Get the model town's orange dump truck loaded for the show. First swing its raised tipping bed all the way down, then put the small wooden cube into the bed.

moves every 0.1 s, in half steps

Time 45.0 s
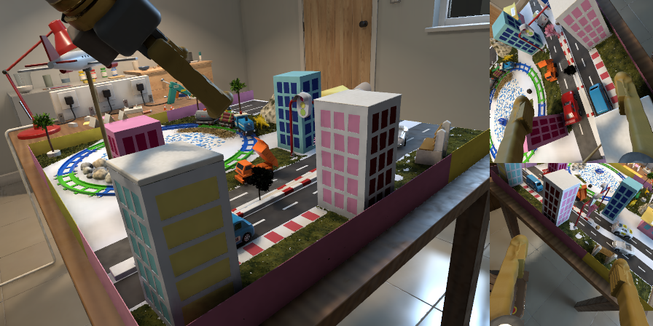C522 R620507364421552531535496594100e711440297 L486513349545567559547539420100e514425326

R499498496 L502498498
L506488499497494495500
L519472502493486485490
L537462513489478476500
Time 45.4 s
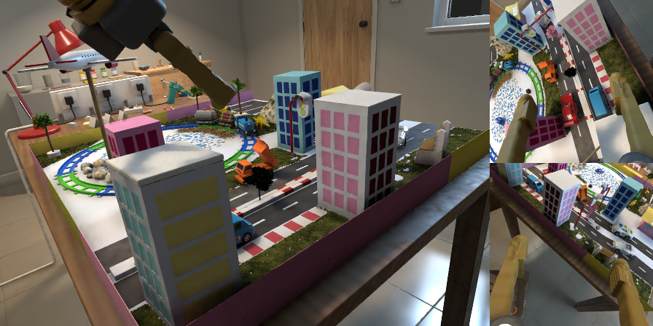C522 R620507364421552531535496594100e711440297 L488511350546566559551535422090e515425326

L552462524488472470489
L559474539487466468500e576502523
L560492551489462468487e574510532
L551512567492460469500e565522540
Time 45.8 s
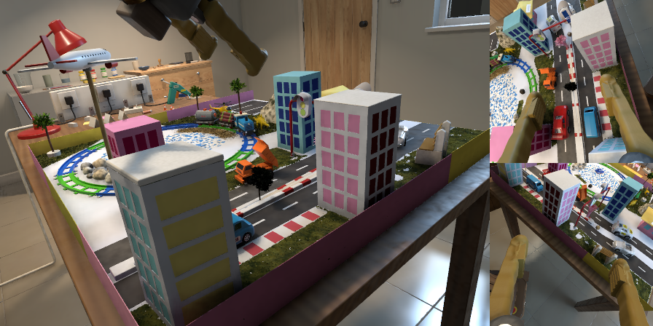C522 R620507364421552531535496594100e711440297 L497507356546563563569520431067e525423326

L537528580494458473485e554530546
L523544591495454476500e547540552
L512554600496452482485e544546554
L509562602497450486500e546550556
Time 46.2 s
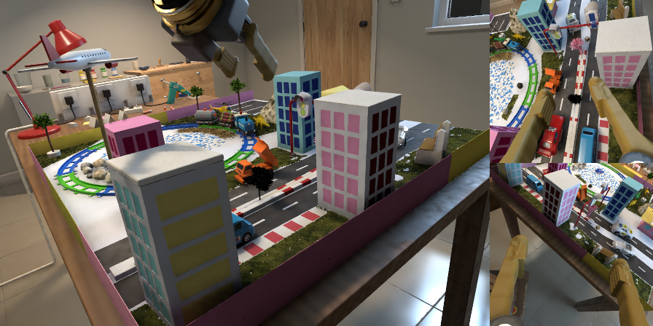C522 R620507364421552531535496594100e711440297 L501514371537560571586508449042e531426332

L507564605498448488488e552552555
L509564604498448490500e560556553
L510562606498448492500e567558549
L507562605499448494500
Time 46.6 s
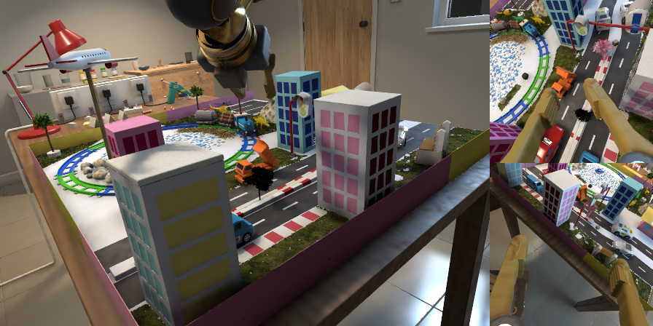C522 R620507364421552531535496594100e711440297 L502524388520559578597502474032e538433338

L505560603497446496500
L504558599498446498500
L503556595496446499500
L502554589494448499500e568568531
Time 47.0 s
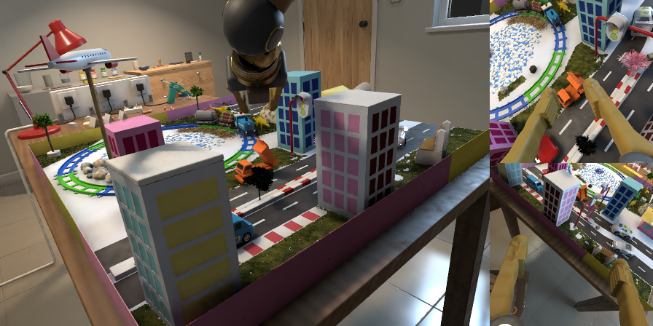C522 R620507364421552531535496594100e711440297 L503534404498561579600500502032e548440343

L501554586491448498500
L501550573491452498500
L500546557492460500500
L499534537494470499500
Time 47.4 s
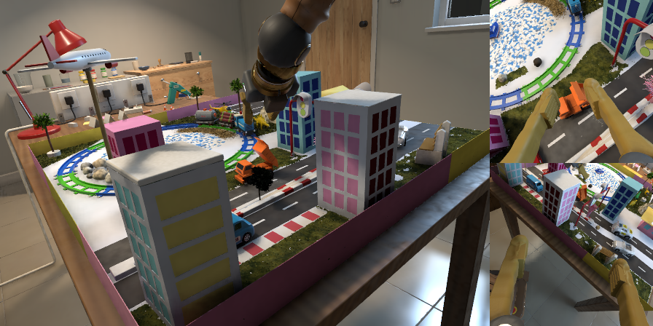C522 R620507364421552531535496594100e711440297 L503541416480565574596500526032e556448346

L498520519
hold
hold
hold
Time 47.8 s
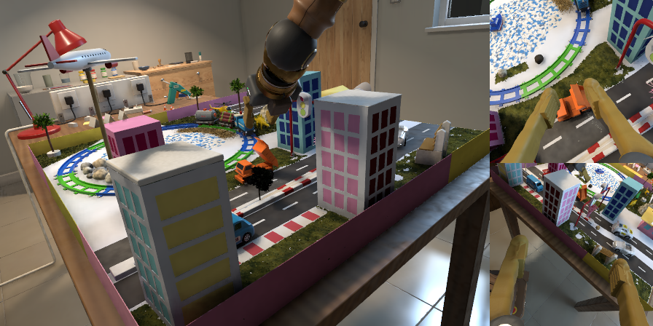C522 R620507364421552531535496594100e711440297 L503543418476566572595500532032e558450347

hold
hold
L499498496
L499498494
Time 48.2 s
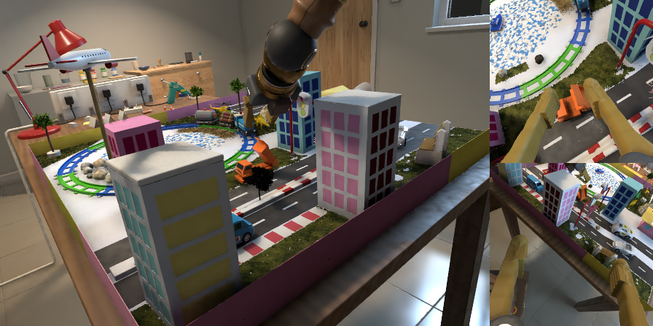C522 R620507364421552531535496594100e711440297 L502543418476566572595500532032e558450347

hold
L499498494
hold
L499498496
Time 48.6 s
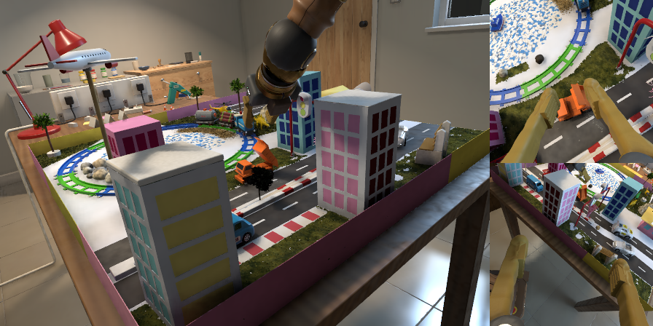C522 R620507364421552531535496594100e711440297 L502543418476566572595500532032e558450347

hold
hold
L498506509500500500468
L495512517
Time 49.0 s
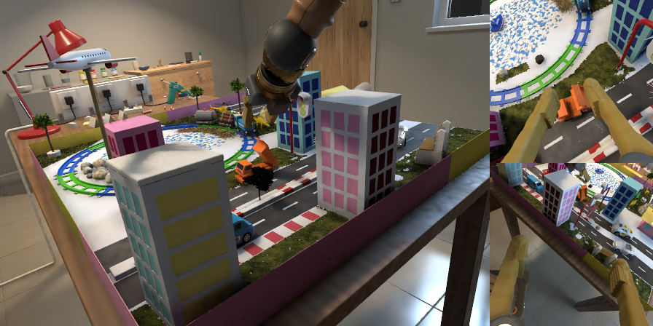C522 R620507364421552531535496594100e711440297 L502543418476566572595500532032e558450347

L495524524
L494532522500502500500
L497536515
L497536505
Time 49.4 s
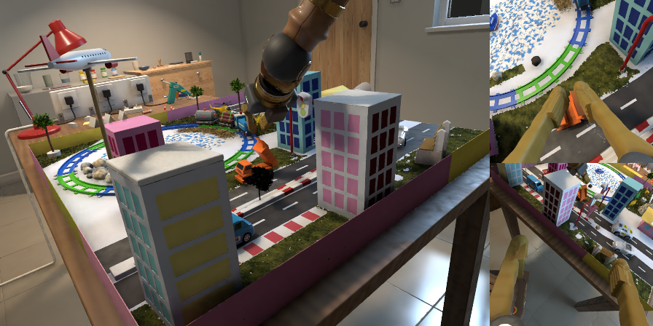C522 R620507364421552531535496594100e711440297 L501548422477566572595500531009e556455350

L498530498
L497524496
L492518491
L483516487
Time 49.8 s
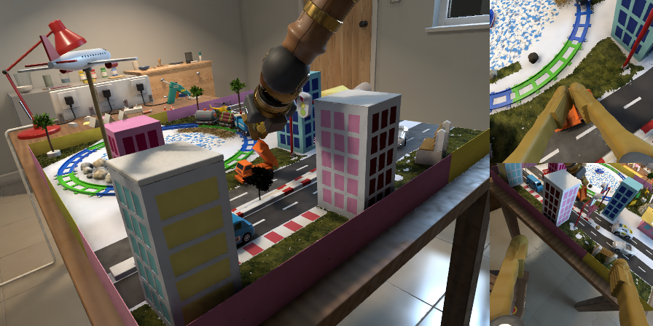C522 R620507364421552531535496594100e711440297 L501552422477566572595500531000e556459351

L474518481
L465522479
L462530475
L465536477
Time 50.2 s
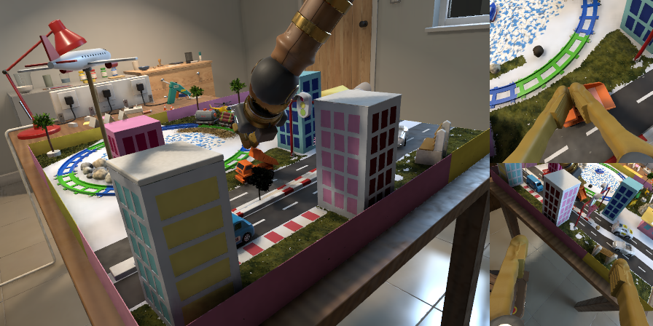C522 R620507364421552531535496594100e711440297 L496556419477566572595500531000e552461353

L469540480
L476542484
L485532489
hold
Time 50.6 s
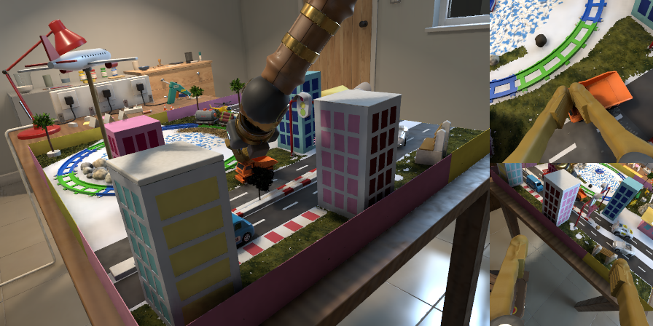C522 R620507364421552531535496594100e711440297 L492562417477565572595500531000e549467355

hold
hold
hold
hold
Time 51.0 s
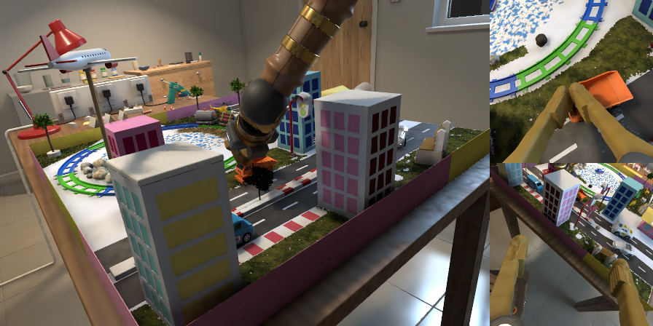C522 R620507364421552531535496594100e711440297 L492562417477565572595500531000e549468356

hold
L504480507493498493500
L510456520487498484510
L521432551486492472508
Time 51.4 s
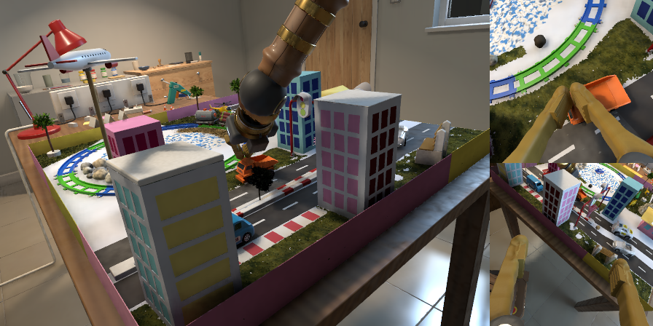C522 R620507364421552531535496594100e711440297 L492559419479569569595497532006e547464355

L530422577489488466509
L541422600493486465500
L543422612496484470508
L540408614494482481500
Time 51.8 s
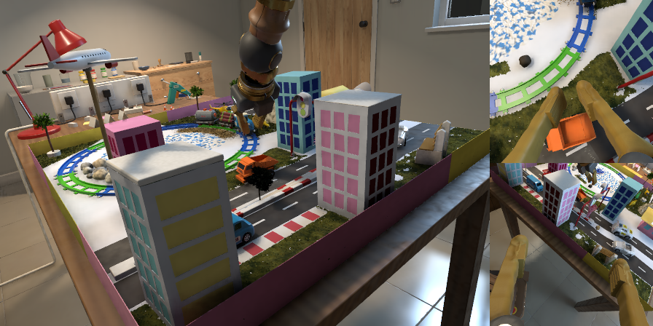C522 R620507364421552531535496594100e711440297 L499549435487576564590482540015e528450350

L534392607490482492507
L532378587485480505500
L539376561478480513506
L566388531478478521500
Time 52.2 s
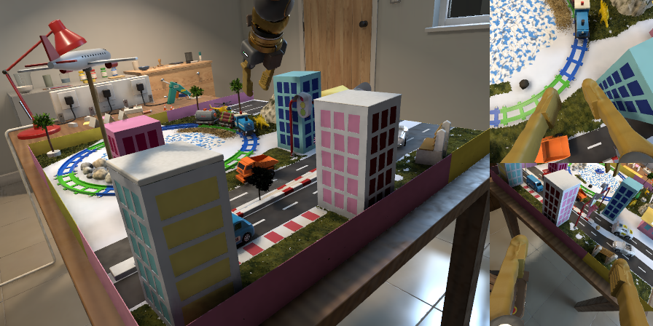C522 R620507364421552531535496594100e711440297 L504531450478580556585488550028e511452347

L598404508481474524506
L620426488489470527500
L634450475498468529503
L638484466508466527500e665544527
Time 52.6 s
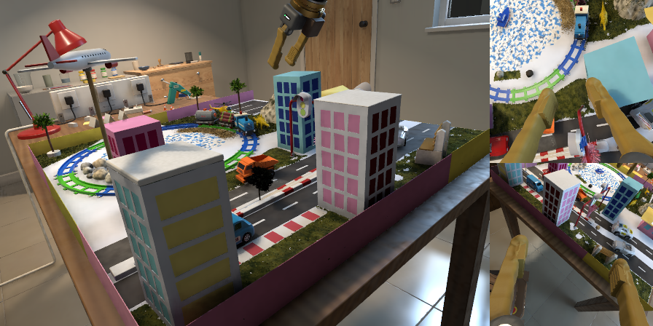C522 R620507364421552531535496594100e711440297 L521519450460579546577503564038e528450350

L637516460511464524500
L626552456512464518500
L611578455513464512500
L594598450509466504500
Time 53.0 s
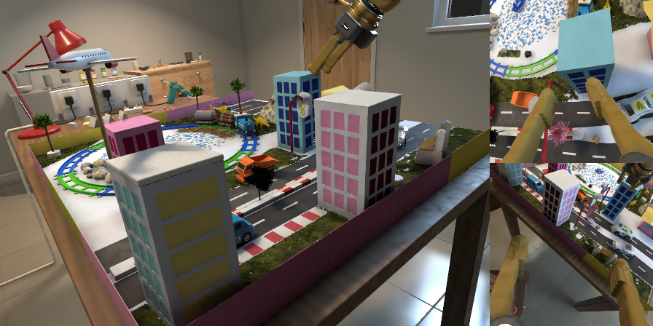C522 R620507364421552531535496594100e711440297 L541527444444572541563505578038e551454351

L585612446504468497500
L575618440498468488500
L569620437494470483500
L557618437494470483500
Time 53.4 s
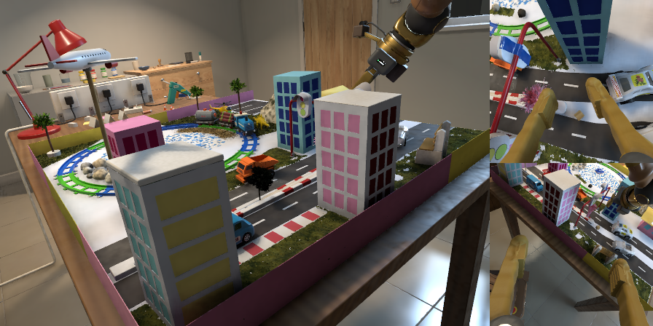C522 R620507364421552531535496594100e711440297 L553546437442575530548503588038e560467353

L543610440497474484500
L529592451502478489500
L515570464505484495500
L505542476
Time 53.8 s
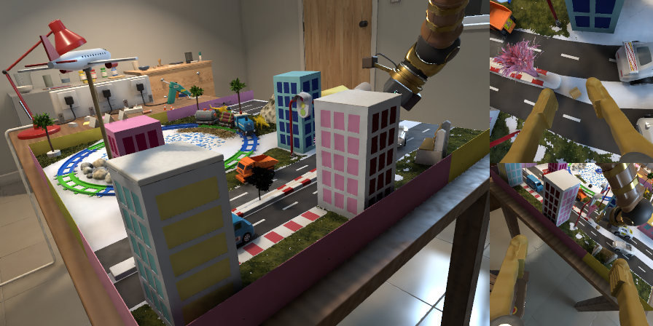C522 R620507364421552531535496594100e711440297 L558561431442578523537500593038e563478354

L500520482
L500504488502498500500
L498498488
hold
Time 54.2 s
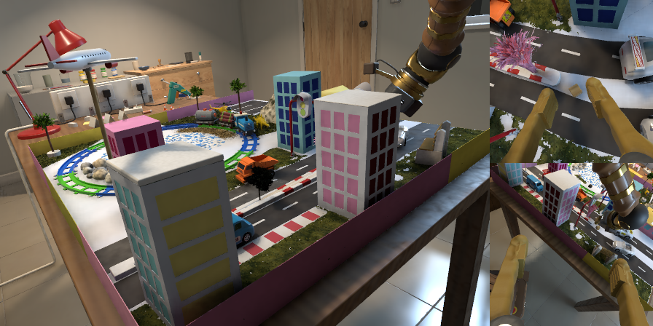C522 R620507364421552531535496594100e711440297 L558563430442578523536499593038e564480354

hold
L489512494502502500496
L481528496502502498494
L477542497
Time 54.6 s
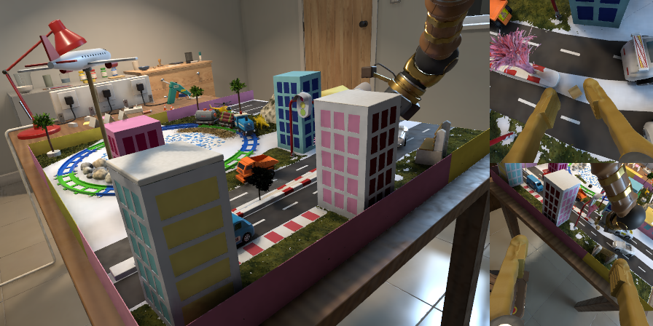C522 R620507364421552531535496594100e711440297 L557565431443579523536499593032e563481354

L478544494
L484536493
L490528490
hold
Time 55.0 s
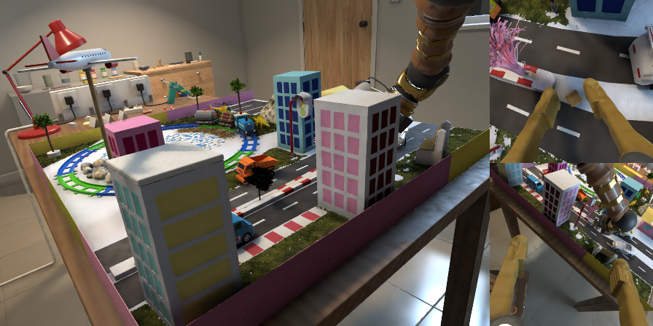C522 R620507364421552531535496594100e711440297 L555572432443579523536499593032e562488355

hold
hold
L497496486500500500468
hold
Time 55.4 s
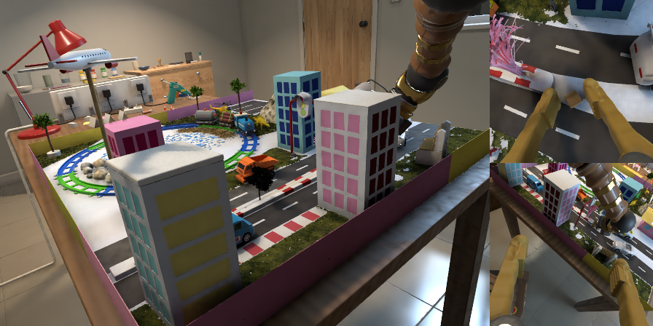C522 R620507364421552531535496594100e711440297 L555573432443579523536499593026e561489355

hold
hold
hold
hold
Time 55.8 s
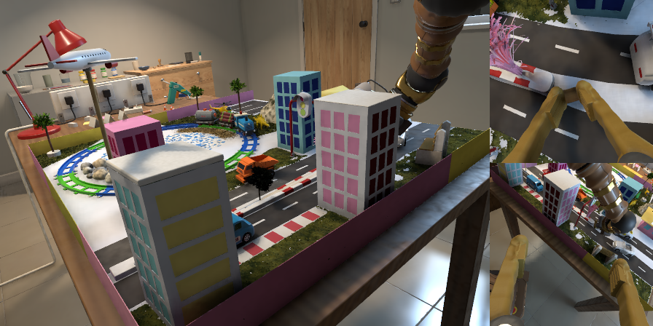C522 R620507364421552531535496594100e711440297 L555573432443579523536499593015e561490355

hold
hold
L500464488501506504500
L503432495501514506500
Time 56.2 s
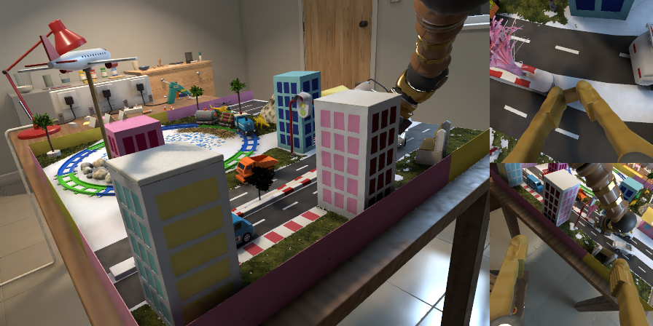C522 R620507364421552531535496594100e711440297 L555571432443578524537499593015e562490355

Re493506524 L500392508500520512500e509464496
L491372514499524516500e509458494
L477358515500526520500
L465356507502528522500
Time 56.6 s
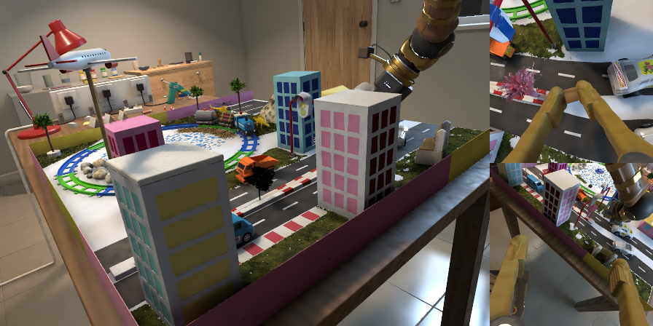C522 R620507364421552531535496594100e711440297 L553551436440573532548502588015e563475353

L449364488506532521500
L438376468510534516500
L422394447511538512500
L406412430508540509500
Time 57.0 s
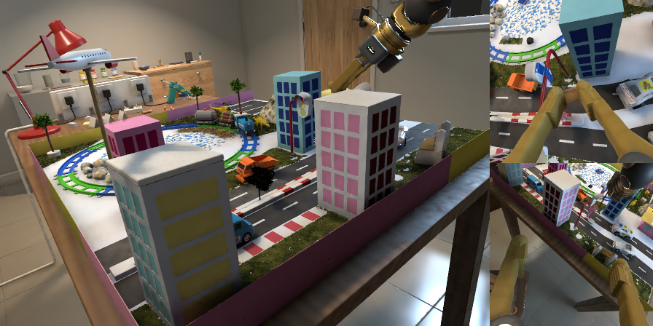C522 R620507364421552531534496594100e711440297 L543533432441566547564503577015e562451346

L390434423505540503500e459398449
L380456421500542498500e451420459
L376490432495540495500e440454484
L374520444488538492500e406480511
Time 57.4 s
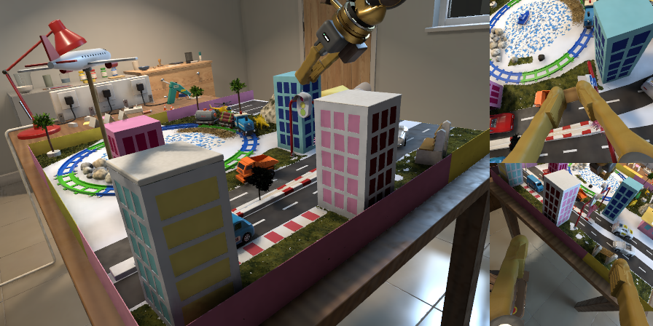C522 R620507364421552531534496594100e711440297 L525526422453565559580502561015e559434335

L386550460486536491500e346502536
L400578470490536490500e287526546
L416600470496538489500e268558544
L435612464502538487500e280588533
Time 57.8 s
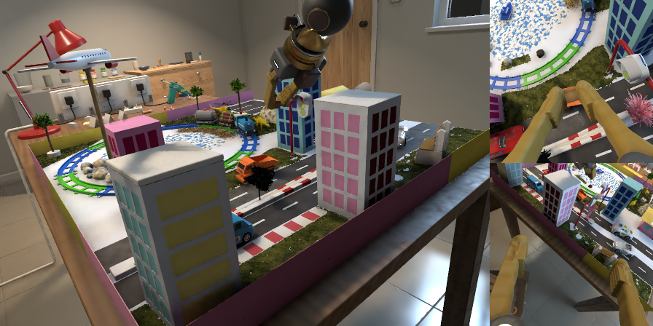C522 R620507364421552531535496594100e711440297 L510538418469571563590501544015e529433338

L454608463506538489500
L468590466507532493500
L478566472507526496500
L488538482506516499500
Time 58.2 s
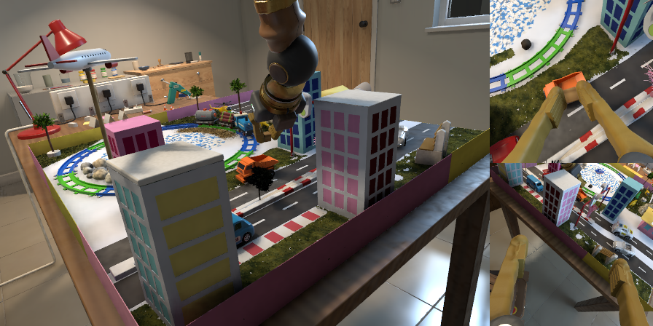C522 R620507364421552531535496594100e711440297 L505552414483570569596496528015e500446338

hold
hold
hold
hold
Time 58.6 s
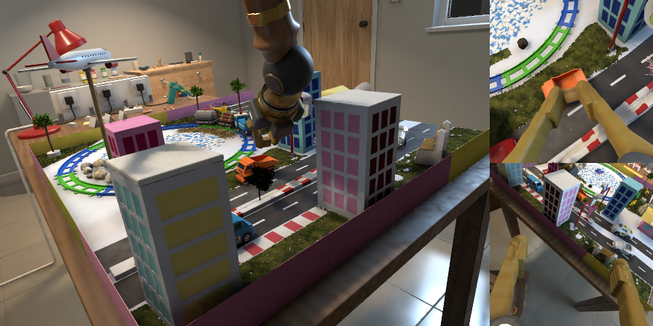C522 R620507364421552531535496594100e711440297 L505553413485569571597495526015e496449337

L495508513
L490518529500498502500
L488528541
L487532544499498504500
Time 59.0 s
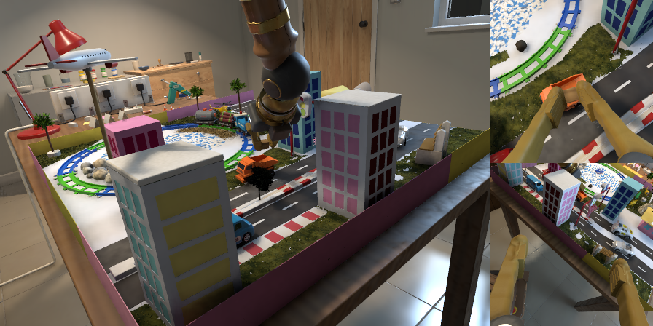C522 R620507364421552531535496594100e711440297 L504556418484569570596496526015e497451339

L488536533
L492536522
L496532509
L496528501
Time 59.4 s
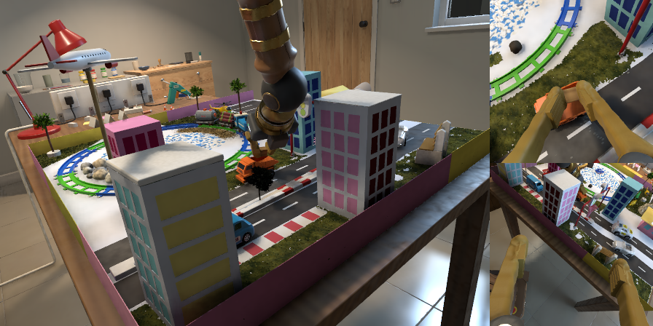C522 R620507364421552531535496594100e711440297 L503562422483569570596497527015e499457344

L497522496
L497516496e521532524
L497510496e523524522
Le522520520
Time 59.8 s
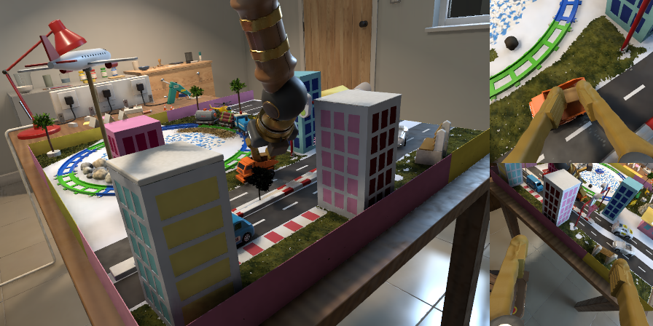C522 R620507364421552531535496594100e711440297 L503565422483569570596497527015e499460345

hold
hold
hold
hold
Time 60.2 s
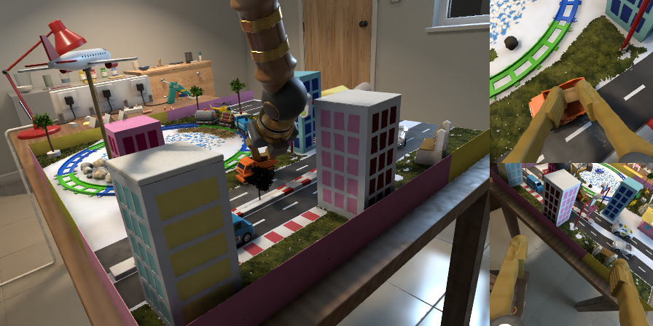C522 R620507364421552531535496594100e711440297 L503565422483569570596497527015e499460345

L497498495
hold
hold
L497498495500500500510
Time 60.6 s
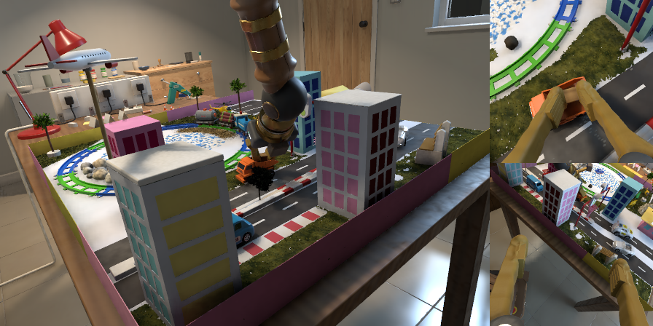C522 R620507364421552531535496594100e711440297 L503565422483569570596497527015e499460345

L497498495500500500507
hold
hold
L497492496
